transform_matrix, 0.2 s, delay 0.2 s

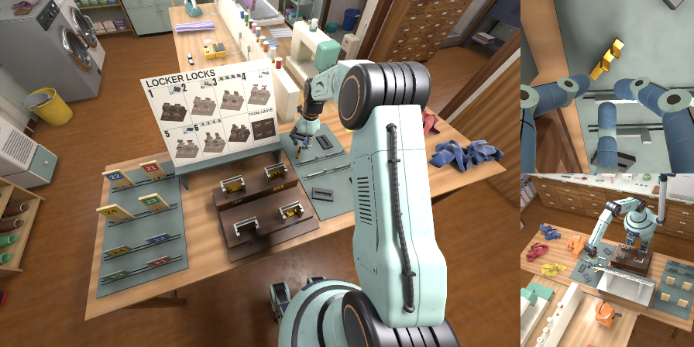R 587 -59 89, -1 1 -100, -38 -92 0, 22, tips 0 -26 146, 13 8 147, -14 8 147. Base. Camera 43 200 715, 55 -8 -83, -14 -99 0
matrix: 0.924 -0.383 -0.015 0.587 -0.383 -0.924 0.008 -0.059 -0.017 -0.002 -1.000 0.089; gripper: 0.022; thumb: 0.000 -0.026 0.146; index: 0.013 0.008 0.147; middle: -0.014 0.008 0.147
base: 0.000 0.000 0.000

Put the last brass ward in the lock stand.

matrix: 0.878 -0.478 -0.007 0.593 -0.478 -0.879 -0.001 -0.064 -0.006 0.004 -1.000 0.075; thumb: 0.000 -0.026 0.147; middle: -0.013 0.008 0.147
